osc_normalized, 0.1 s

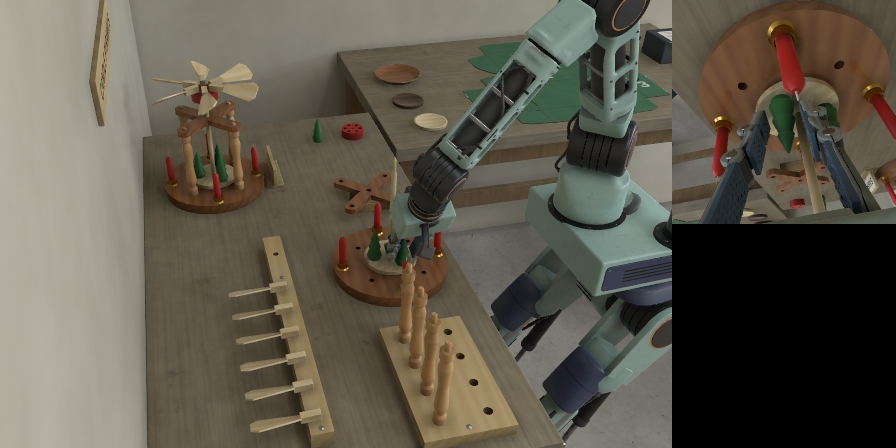R 406 -18 68, 0 -48 -88, 100 1 -1, 37. Base. Camera 823 1000 900, -22 -79 -58, -96 27 -1

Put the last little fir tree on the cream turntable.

[-0.004, 0.033, 0.062, 0.000, 0.000, 0.000, 0.47, 0.000, 0.000, 0.000]
